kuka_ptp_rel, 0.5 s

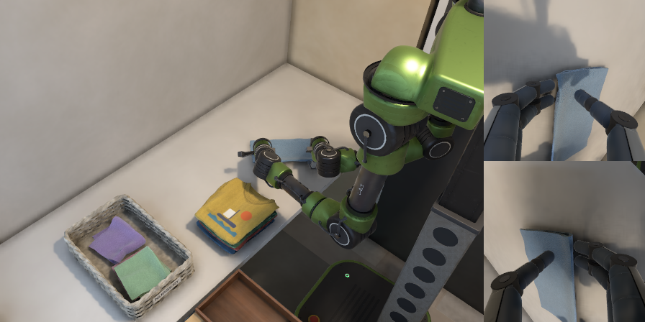R joints -49 -11 99 -72 -95 -86, 406 -115 854, 37 -38 -84, -58 61 -54, 26, tips 0 -22 146, 12 21 146, -12 21 147. L joints -11 -4 93 63 -38 111, 549 20 856, 37 -39 -84, 58 -61 54, 26, tips 0 22 146, 12 -21 147, -12 -21 147. Torso joints 687. Base. Camera -140 978 2050, 44 -54 -72, -77 -64 1

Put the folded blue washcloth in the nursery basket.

R: PTP_REL {A1 -0.26, A2 -0.09, A3 0.34, A4 -0.01, A5 -0.32, A6 -0.16}
R: GRIP(29.9)
R: SET_middle({middle_x 0.0, middle_y 1.9, middle_z 0.0})
L: PTP_REL {A1 0.14, A2 -0.16, A3 0.25, A4 -0.03, A5 -0.17, A6 0.04}
L: GRIP(29.7)
